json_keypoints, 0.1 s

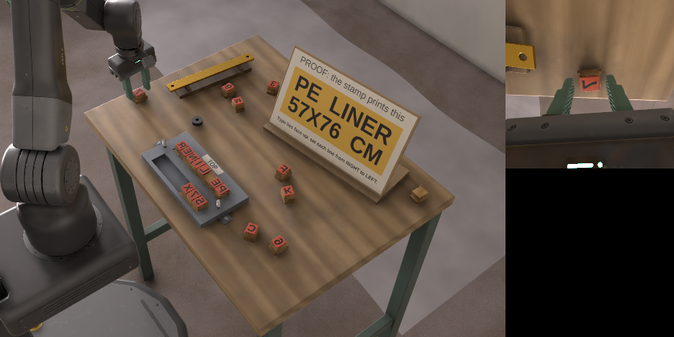R 405 289 35, 0 0 -100, -99 -13 0, 44. Base. Camera -72 -870 1114, 39 53 -75, 81 -59 0
{"arm": {"points": [404.9, 289.2, 154.5, 437.0, 293.2, 34.6, 373.7, 284.6, 34.4]}, "base": [0.0, 0.0, 0.000]}

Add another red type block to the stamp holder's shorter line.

{"arm": {"points": [404.8, 288.8, 146.6, 437.0, 292.9, 26.7, 373.7, 284.6, 26.4]}, "base": [0.0, 0.1, 0.000]}
